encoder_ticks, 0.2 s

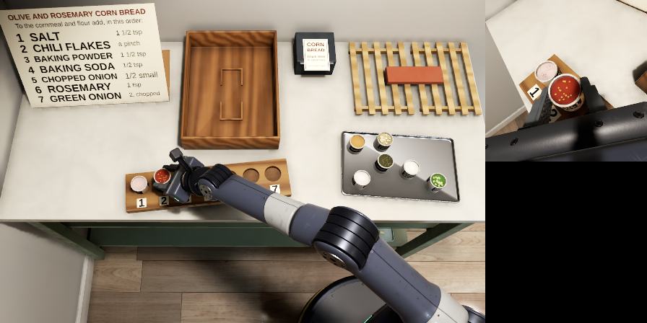R joints -22 65 47 21 20 154, 775 322 84, 64 40 -66, 52 -85 0, 44. Torso joints 512. Base. Camera 319 375 1202, 31 -21 -93, -57 -82 0
1796,2788,2588,2289,2279,3799,44,512,0,0,2048

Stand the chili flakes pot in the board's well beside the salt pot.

1788,2811,2561,2261,2279,3833,34,513,0,0,2048
